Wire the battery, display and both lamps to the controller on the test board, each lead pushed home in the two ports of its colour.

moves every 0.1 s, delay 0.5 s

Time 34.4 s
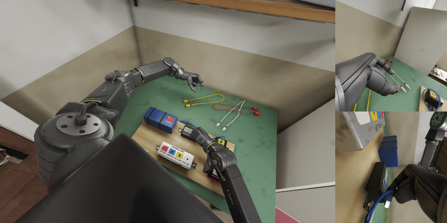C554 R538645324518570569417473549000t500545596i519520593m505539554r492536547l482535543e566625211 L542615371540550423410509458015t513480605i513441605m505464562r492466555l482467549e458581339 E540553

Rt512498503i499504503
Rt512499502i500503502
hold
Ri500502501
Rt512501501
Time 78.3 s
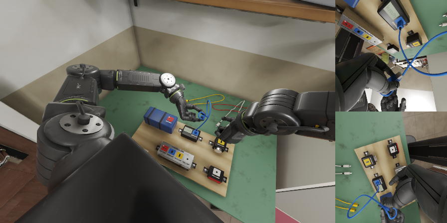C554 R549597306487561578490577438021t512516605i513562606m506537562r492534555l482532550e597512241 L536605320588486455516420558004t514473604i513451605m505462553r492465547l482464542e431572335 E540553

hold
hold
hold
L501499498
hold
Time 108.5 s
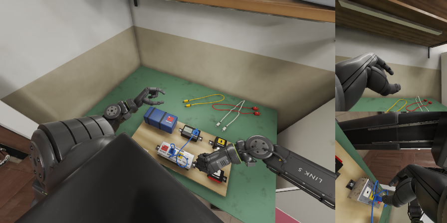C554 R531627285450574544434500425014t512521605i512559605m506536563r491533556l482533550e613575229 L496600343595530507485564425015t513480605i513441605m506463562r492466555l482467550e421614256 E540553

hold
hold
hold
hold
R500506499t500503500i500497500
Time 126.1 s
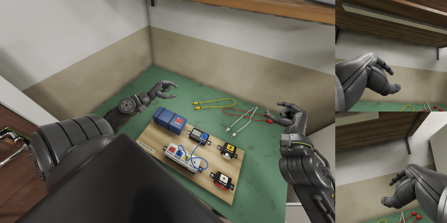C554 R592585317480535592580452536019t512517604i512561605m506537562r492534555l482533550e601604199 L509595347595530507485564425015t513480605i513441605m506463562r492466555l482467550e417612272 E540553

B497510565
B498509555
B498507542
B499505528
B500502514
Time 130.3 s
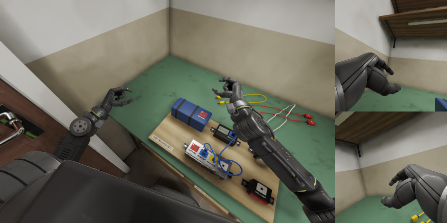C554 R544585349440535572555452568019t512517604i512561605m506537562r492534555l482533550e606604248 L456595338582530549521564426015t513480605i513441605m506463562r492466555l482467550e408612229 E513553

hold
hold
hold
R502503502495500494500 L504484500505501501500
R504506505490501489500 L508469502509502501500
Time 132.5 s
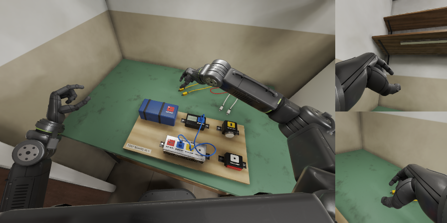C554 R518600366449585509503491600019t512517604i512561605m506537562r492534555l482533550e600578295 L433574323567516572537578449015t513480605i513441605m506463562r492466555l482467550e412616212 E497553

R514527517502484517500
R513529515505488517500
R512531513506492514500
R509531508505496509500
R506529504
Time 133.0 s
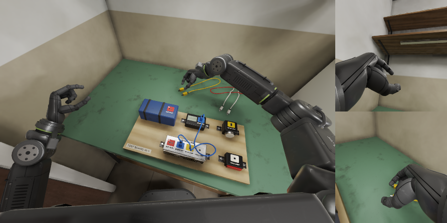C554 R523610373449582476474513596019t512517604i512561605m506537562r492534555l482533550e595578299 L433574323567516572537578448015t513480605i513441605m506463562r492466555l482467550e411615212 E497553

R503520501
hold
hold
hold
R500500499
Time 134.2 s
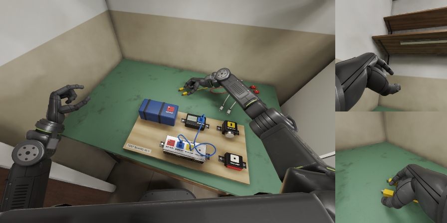C554 R529626379437571470457500590019t512517604i512561605m506537562r492534555l482533550e584588300 L433574323567516572537578448015t513480605i513441605m506463562r492466555l482467550e412616212 E497553

Rt500504500i501494500
Rt500504500i501495500
Rt500504500i500495500
Rt500501500i500498500
Rt500509498i501490497r500500499
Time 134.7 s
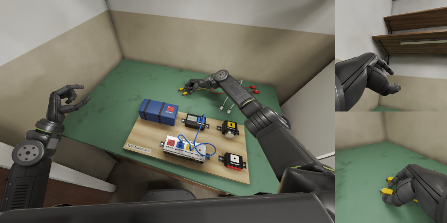C554 R528629380436571469456500590010t513523604i513555605m506537562r492534555l482533550e580588301 L433574323567516572537578448015t513480605i513441605m506463562r492466555l482467550e412615212 E497553

Rt501517494i503483493m500500497r500500497l500500498
Rt501519493i503481492
Rt501516495i503484494
Rt500509497i500490496m500500497r500500498l501500498
Rr500500498
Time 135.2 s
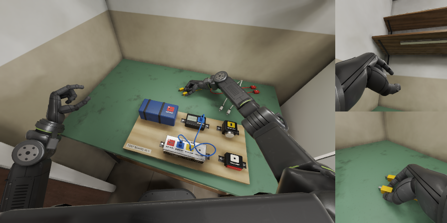C554 R528631381436570469456500590004t513526605i513550606m506537562r492534555l482533550e579589302 L433574323567516572537578449015t513480605i513441605m506463562r492466555l482467550e412616212 E497553

Rt501510497m500500497r500500498l500500498
Rm500500497r500500498l500500498
R500497499501500499500
R501484498503498498500m500500498r500501498l500500498
R502468497507497496500e520489498
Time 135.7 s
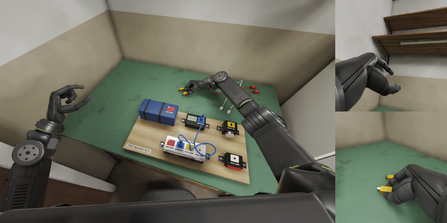C554 R528631380436570469456500590002t513528604i517548606m506537559r492534553l482533548e579589302 L433574323567516572537578449015t513480605i513441605m506463562r492466555l482467550e412616212 E497553

R506454495511495493500 Le499499501
R511447492515493490500t501511497i502489496m500501499r500501499l500501499
R516445488518491488500t501513496i502487495
R520444487519490488500t501515495i502485494
R521448486519491488500t502517494i503483493r499501499l500501499
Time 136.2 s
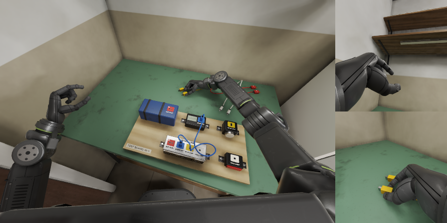C554 R528630380437571469455500590002t513527604i513548605m506537554r492534549l482533545e579589302 L433574323567516572537578448015t513480605i513441605m506463562r492466555l482467550e412616212 E497553

R520453487517492489500t502519493i503481492
R515467490512494492500t503520492i504480491
hold
Ri501480491
Rt503514495i502485494m500500499
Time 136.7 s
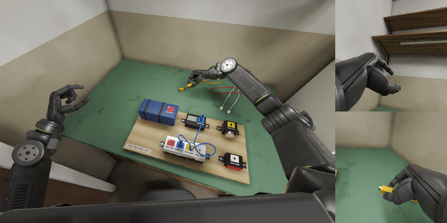C554 R532612378449584479447489584003t512528604i513548605m506538553r492535548l482534543e592582299 L433575323567516572537578449015t513480605i513441605m506463562r492466555l482467550e412615212 E497553

Rt503509498i502490497
hold
hold
Rt502511497
hold
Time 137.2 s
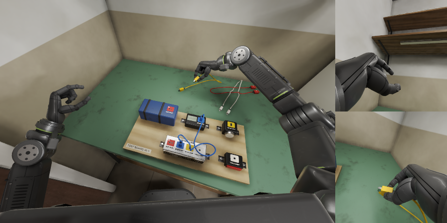C554 R538600376459591489440482578002t512528604i514548605m506538553r491536547l481535542e600577296 L433574323567516572537578449015t513480605i513441605m506463562r492466555l482467550e411615212 E497553

hold
hold
B492500495
B478499485
B462498473
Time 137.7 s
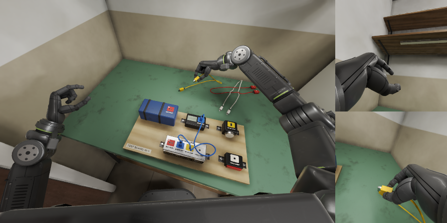C554 R538600375459591489439482577003t513527605i515548606m506538552r491536547l481535542e600577296 L433575323567516572537578449015t513480605i513441605m506463562r492466555l482467550e411615212 E497553

B450498465
B444498462
B446498464
B455498469
B469499478
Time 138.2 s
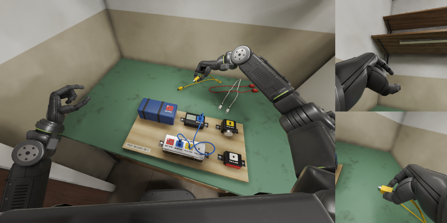C554 R538601374460591489439483578003t513527605i515548606m506538552r491536547l481535542e600577293 L434575322567517572537577448015t513480605i513441605m506463562r492466555l482467550e412615209 E497553

hold
hold
hold
hold
hold
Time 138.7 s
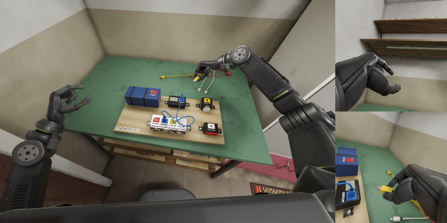C553 R538600376459591490439482577003t513527605i515548606m506538552r491536547l481535542e599577297 L433574323567516572536578449015t513480605i513441605m506463562r492466555l482467550e411616214 E497553

hold
hold
hold
hold
hold
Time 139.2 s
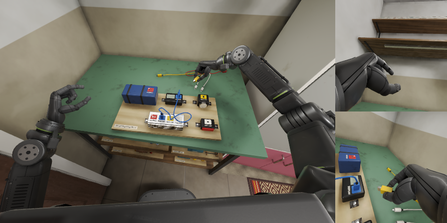C554 R538601375459591489439482578003t513527605i515548606m506538552r491536547l481535542e600577295 L433575323567517572537577448015t513480605i513441605m506463562r492466555l482467550e411615211 E497553

hold
hold
hold
hold
hold
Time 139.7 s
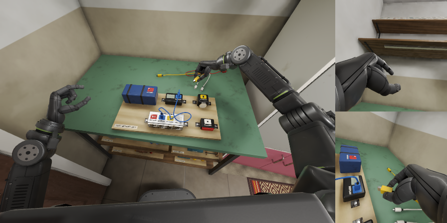C554 R538600375459591489439482577003t513527605i515548606m506538552r491536547l481535542e600577296 L433575323567516572537577448015t513480605i513441605m506463562r492466555l482467550e411615212 E497553

Rt503511497i500490496
hold
hold
hold
hold
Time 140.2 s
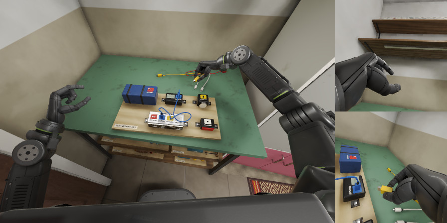C554 R538600375459591489439482577003t513527605i515548606m506538552r491536547l481535542e600577296 L433575323567516572537578448015t513480605i513441605m506463562r492466555l482467550e411615212 E497553

hold
Rt500510497
hold
hold
hold
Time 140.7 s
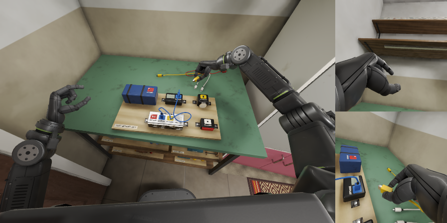C554 R538600375459591489439482577003t515527605i513548606m506538552r491536547l481535542e600577296 L433575323567516572537578448015t513480605i513441605m506463562r492466555l482467550e411615212 E497553

hold
hold
hold
hold
R501499495506497496500
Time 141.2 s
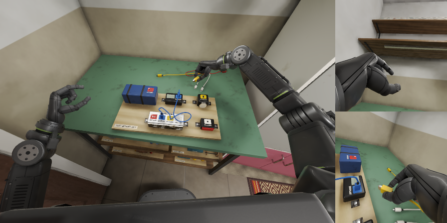C554 R538600375459591489439482577003t514527605i513548606m506538552r491536547l481535542e600577296 L433575323567516572537578448015t513480605i513441605m506463562r492466555l482467550e411615212 E497553

R503499492513495492500
R504500488518492489500
R505499487520492487500t499510497
R505500486520491487500
R505500487520491487500
R505501487521491487500
R504501486521491487500
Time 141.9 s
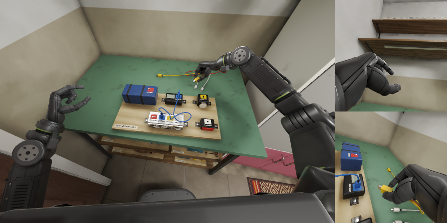C554 R539600374464593495436480574003t514527605i513548606m506538552r491536547l481535542e601577295 L433575323567516572537578448015t513480605i513441605m506463562r492466555l482467550e411615212 E497553

R505501486521491487500
R505501486521491487500
R505501486520491487500
R505502487520491486500
R505502487520491486500
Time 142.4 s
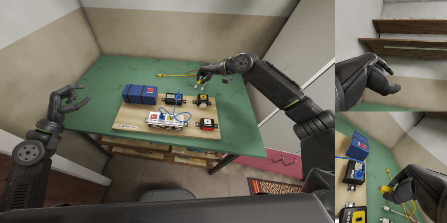C554 R541601371480596518424473560003t513527605i513548606m506538552r491536547l481535542e607577289 L433575323567516572537578448015t513480605i513441605m506463562r492466555l482467550e411615212 E497553

R505503487520490487500
R505504487521490487500
R505505487521491487500
R505506488521491487500
R505508488520491487500
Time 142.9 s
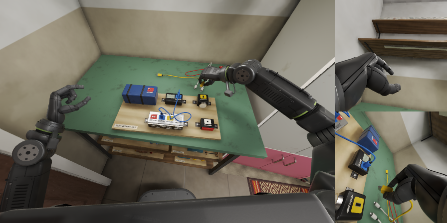C554 R543601367493590542413474542003t513527605i513548606m506538552r491536547l481535542e613576283 L433575323567516572537578449015t513480605i513441605m506463562r492466555l482467550e411615212 E497553

R504510490520491487500
R502512492520491487500
R501516495516493490500
R500518496511495493500
R500515498
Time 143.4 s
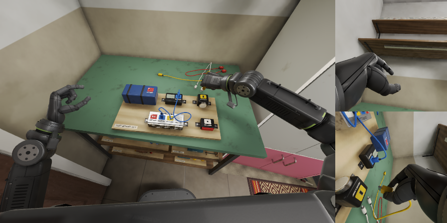C554 R546603363501575566405480524003t513527605i513548606m506538552r491536547l481535542e617576276 L433575323567516572537578449015t513480605i513441605m506463562r492466555l482467550e411615212 E497553

R500508498503499498500
R500503499
hold
hold
hold
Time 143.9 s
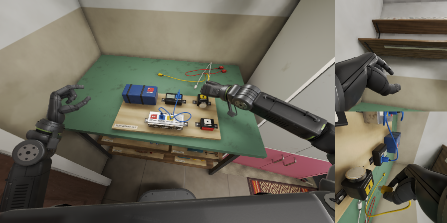C554 R547608361504559581401490512003t513527605i513548606m506538552r491536547l481535542e619578271 L433575323567516572537578448015t513480605i513441605m506463562r492466555l482467550e411615212 E497553

hold
hold
hold
hold
R500501499500499496500
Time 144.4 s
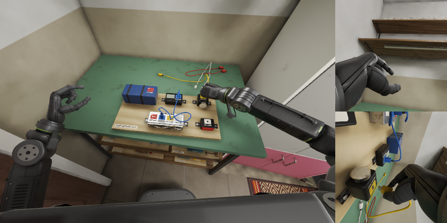C554 R547609361504558582401491511003t513527605i513548606m506538552r491536547l481535542e619579271 L433575323567516572537578448015t513480605i513441605m506463562r492466555l482467550e411615212 E497553

R500503499500498493500
R500507499
R500509499
R500510499499500498500
R500508499
R500505499
R500503499
hold
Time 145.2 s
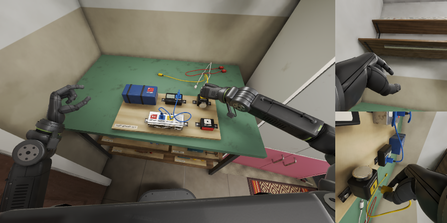C554 R547610361506557582401496510003t513527605i513548606m506538552r491536547l481535542e619578271 L433575323567516572537578449015t513480605i513441605m506463562r492466555l482467550e411615212 E497553

Rt502511497i502488496
Rt502513496i502486495
Rt503515495i503484494
R500500499501500501500t503519493i504480491m500500501
R502501499501500505500t504525489i505474487
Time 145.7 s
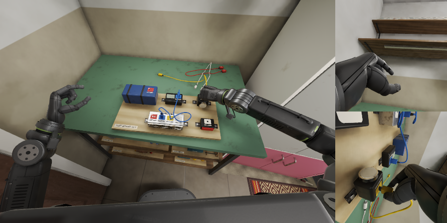C554 R547613361507558581400498510003t512528605i513548606m506538552r491536547l481535542e618579272 L433575323567516572537578449015t513480605i513441605m506463562r492466555l482467550e411615212 E497553

R503503499501500509500t504526488i505473485
R504504500501500512500t505526488
R504505499501500512500
R504506500501500511500
R504506500501500510500
R503507500501500508500
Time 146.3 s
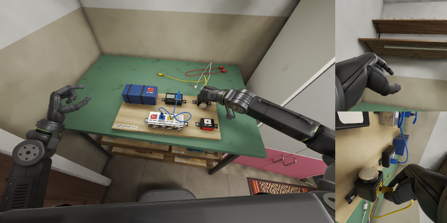C554 R547613361506558582401497510002t512528604i513548606m506538553r491536547l481535542e618580271 L433575323567516572537578449015t513480605i513441605m506463562r492466555l482467550e411615212 E497553

R503508500500500506500
R502508500t507523490m500500499
R502509500
hold
hold
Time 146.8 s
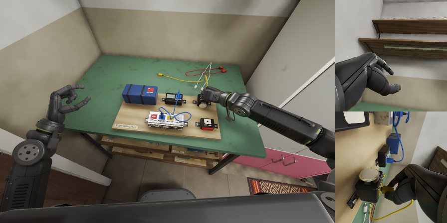C554 R548614362497556583402482509001t510530604i514549606m506538553r491536547l481535542e620580269 L433575323567516572537578449015t513480605i513441605m506463562r492466555l482467550e411616213 E497553

R501506500t509523490
hold
hold
R501504500499500496500t507517493i504478490
R500502500499500492500t503506499i501492498
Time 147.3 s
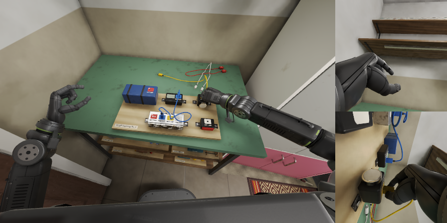C554 R548616362494556583403476509000t510531603i514549606m506538552r491536547l481535542e620580269 L433575323567516572537578449015t513480605i513441605m506463562r492466555l482467550e412616213 E497553

R499501501498501488500t500499500i501500500
R498500500498501486500t500498500i500501500
R497498499498500486500t500498500i500501500
R497496496499500487500t501498500i500501500
R498493490t501494500i500505499m500500501r500499501l500500501
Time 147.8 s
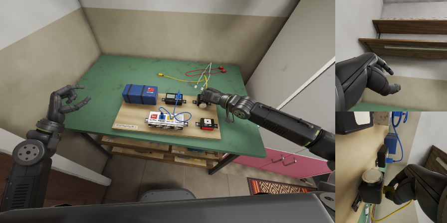C554 R548616362494556583403477509000t510531603i513550606m506538552r491536547l481535542e620580269 L433575323567516572537578449015t513480605i513441605m506463562r492466555l482467550e412616213 E497553

R499490483500500495500t502491500i499507499m500498503r500499504l501498502
R501487471t502494500i499505499m500500505r500499503l500499503
R503485461t502498501m499500505r500499506l501499505
R503480456499502502500m499500505l500499504
R502477457498505505500m500500502l500500503
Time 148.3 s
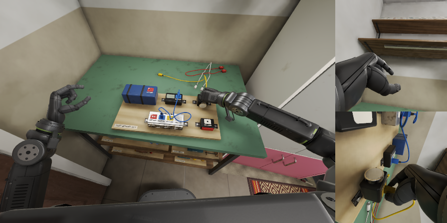C554 R547616361504558582401493510005t509528604i513552606m506538552r491536547l481535542e618580270 L433575323567516572537578448015t513480605i513441605m506463562r492466555l482467550e411615212 E497553

R501475466496509510500m500500502r500500502
R500475477494513514500i500499500m500500502l501500501
R499476487492516516500
R498476493492517517500m500500502
R496476497492517518500m500500502l500500501
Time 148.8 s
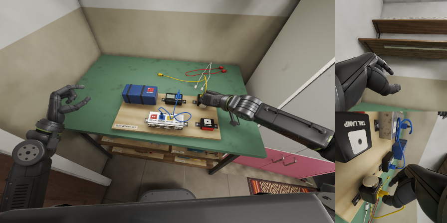C554 R548611351507558581401497510014t512521604i512558605m505537558r491534553l482533548e623577264 L433574323567516572537578449015t513480605i513441605m506463562r492466555l482467550e411615212 E497553

R493477500492517518500e495510507
R490479503492518518500
R487481506492518518500
R485484509492518518500
R484487511492517518500
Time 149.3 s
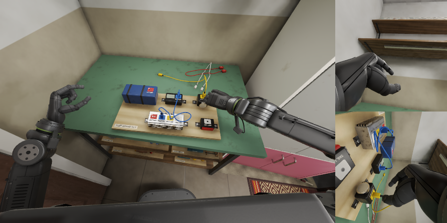C554 R548602342510565575405483527013t512521605i513558605m505536561r491534555l482533549e626573259 L433575323567516572537578448015t513480605i513441605m506463562r492466555l482467550e411615212 E497553

R483489512492517518500
R483491512492517517500
R482492512492518517500
R482493512492518517500
R482493513492518518500
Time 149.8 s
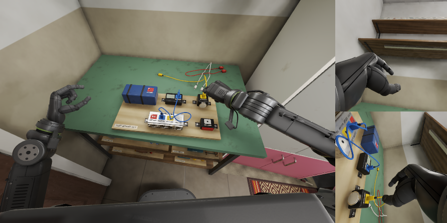C554 R545596342509575566419467548013t512521605i513558605m505536562r491534555l482533550e622580263 L433575323567516572537578448015t513480605i513441605m506463562r492466555l482467550e411616212 E497553

R482494513492518518500
R482494513493517518500
R482494513493517517500e468511524
R481494513492517517500e481493528
R481494513492517517500e499465535
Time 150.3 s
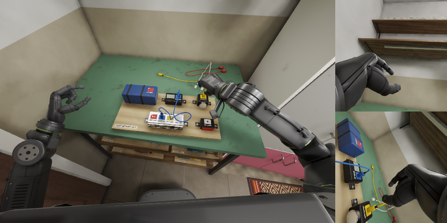C554 R538592348504584554445457571013t512521605i513558605m505536562r491534555l482533550e610592273 L433575323567516572537578448015t513480605i513441605m506463562r492466555l482467550e411615212 E497553

R482494513492518518500e511441538
R484494513492518518500e514429537
R486495513492518518500e508427534
R487495513492518518500e500432530
R486495513492518518500e494440526
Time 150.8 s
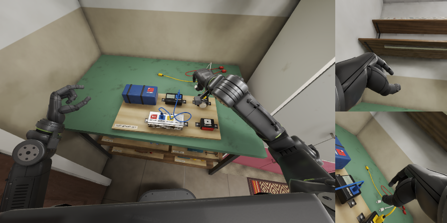C554 R531590352496589546471455584013t512521605i513558605m505536562r491534555l482533550e598598282 L433575323567516572537578448015t513480605i513441605m506463562r492466555l482467550e411615212 E497553

R486494513491518518500e488447523
R485494513491518518500e485456520
R486494512492517517500e483464517
R489495508494512512500e486475512
R494496504497507507500
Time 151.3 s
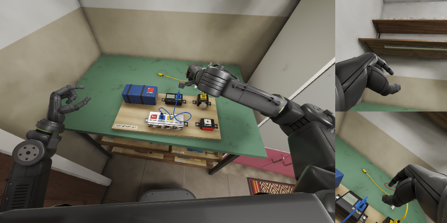C554 R523588358483591537504463593013t512521605i513558605m505536562r491534555l482533550e600575296 L433575323567516572537578449015t513480605i513441605m506463562r492466555l482467550e411615212 E497553

R498498501
hold
hold
hold
B501500500
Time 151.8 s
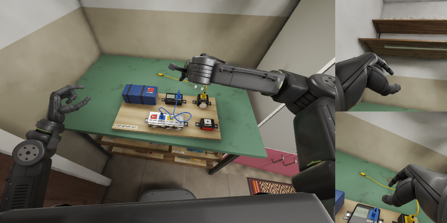C554 R517587362471590533531476592013t512521605i513558605m505536562r491534555l482533550e595558304 L433575323567516572537578449015t513480605i513441605m506463562r492466555l482467550e412615212 E497553

B508504499
B521510498
B536516496
B546520496
B549522495
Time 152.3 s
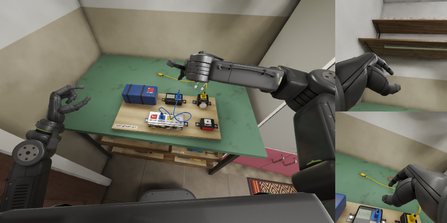C554 R516586363469589533535479591013t512521605i513558605m505536562r491534555l482533550e594557305 L433575323567516572537578449015t513480605i513441605m506463562r492466555l482467550e412615212 E497553

B545521496
B535517496
B522510498
hold
hold
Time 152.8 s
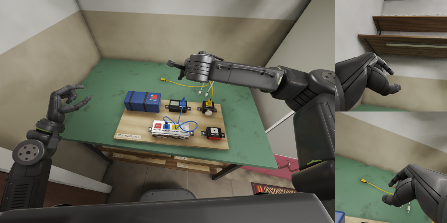C554 R516586363469589533535479591013t512521605i513558605m505536562r491534555l482533550e595557302 L433575323567516572537578448015t513480605i513441605m506463562r492466555l482467550e413615210 E497553

hold
hold
hold
hold
hold
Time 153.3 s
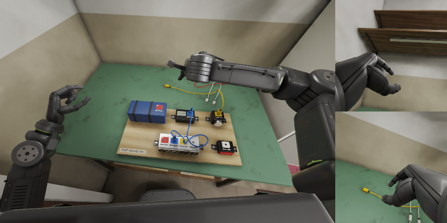C554 R516586362469589533535479591013t512521605i513558605m505536562r491534555l482533550e595556303 L434575322567516572537577448015t513480605i513441605m506463562r492466555l482467550e412615211 E497553

hold
hold
hold
R495510511499499504500t500498500i500502500e497499502
R490521523499499509500t500495500i500505500e493503504
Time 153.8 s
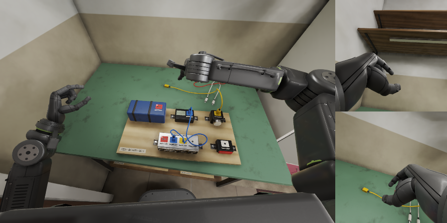C554 R516586363469589533535479591013t512521605i513558605m505536562r491534555l482533550e594557304 L433575323567516572537577448015t513480605i513441605m506463562r492466555l482467550e412615212 E497553

R485532536498498514500e487514506
R481540545498497517500e483528506
R479545550498497519500
R479548552498497519500
R479549551498497520500
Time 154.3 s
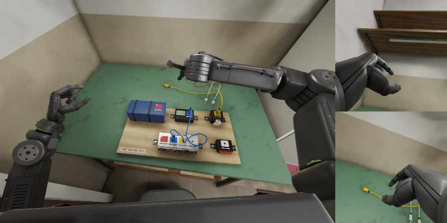C554 R515588365467589532535480591014t512520605i513559605m505536562r491534555l482533550e594557305 L433575323567516572537578449015t513480605i513441605m506463562r492466555l482467550e412615212 E497553

R481550547498497519500
R486550537499498516500e467530504
R491549525500499512500e472527501
R496544513500500508500
R498537506
